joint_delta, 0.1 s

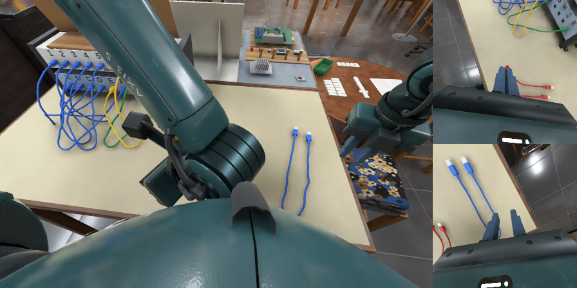R joints 104 64 -105 123 -89 84 -104, 385 -262 115, 5 -2 -100, -32 -95 0, 25. L joints 130 1 -116 137 -74 88 0, 270 136 151, 33 58 -75, 87 -49 0, 4. Torso joints 341. Base. Head 8 52. Camera 103 10 461, 61 9 -79, 14 -99 0

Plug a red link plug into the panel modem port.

R538549497517435501478500 L463452461520470455583496 T502 B500500500
